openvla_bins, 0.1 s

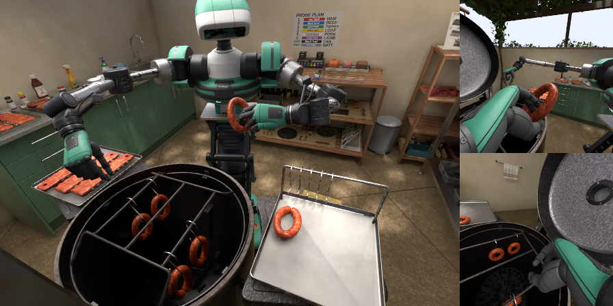R -344 60 646, 40 72 57, 23 52 -82, 5, tips 15 32 124, 16 61 125, 6 43 74, -10 40 66, -22 39 59. L 64 -108 750, -44 17 88, 90 15 42, 19, tips 15 -30 124, 24 -65 125, 6 -64 125, -10 -43 56, -22 -42 51. Base. Camera 1566, -6 -83 -56

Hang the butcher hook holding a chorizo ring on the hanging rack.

128 128 128 128 128 128 14 128 128 128 128 128 128 128 128 128 128 128 128 128 128 128 128 128 128 128 128 128 13 128 128 128 128 128 128 128 128 128 128 128 128 128 128 128 128 128 140
